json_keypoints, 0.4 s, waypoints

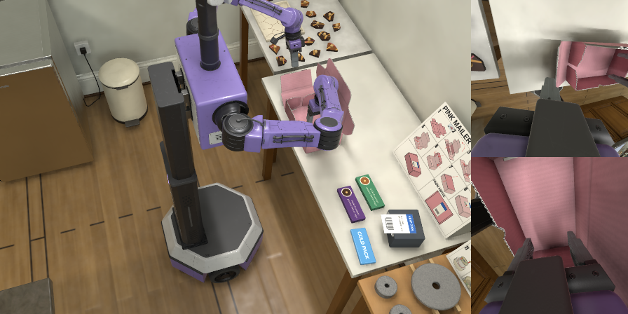R 486 -29 86, -1 0 -100, 100 -1 -1, 70. L 484 256 151, 4 -32 -95, -14 -94 31, 0. Base. Camera -203 -1156 1626, 16 56 -82, 96 -29 -1
{"right": {"points": [486.9, -29.2, 205.9, 440.9, -29.0, 86.3, 531.1, -30.0, 85.6]}, "left": {"points": [479.3, 294.2, 264.4, 483.0, 246.8, 153.8, 485.7, 265.6, 147.6]}, "base": [0.0, 0.0, 0.000]}

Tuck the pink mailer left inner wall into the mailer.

{"right": {"points": [486.4, -24.2, 134.8, 440.9, -24.5, 14.9, 531.1, -24.4, 14.6]}, "left": {"points": [489.0, 312.3, 206.6, 500.3, 240.7, 110.4, 501.5, 257.7, 100.0]}}
